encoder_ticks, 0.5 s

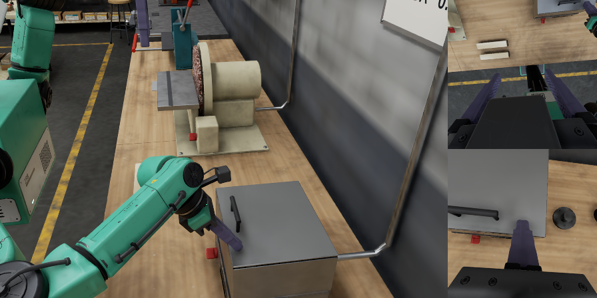R joints 70 61 -64 110 -122 75 46, 527 -184 223, 59 1 -81, 2 -100 0, 0. L joints 166 13 -126 65 159 -115 43, 374 113 572, 0 0 -100, 0 -100 0, 80. Torso joints 896. Camera 414 -746 792, 13 85 -52, 99 -15 0
2842,2746,1324,3299,660,2903,2568,0,3941,2196,609,2791,3859,736,2539,80,896

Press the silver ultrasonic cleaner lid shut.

2884,2758,1358,3327,718,2977,2560,40,3942,2197,609,2791,3859,736,2539,80,895
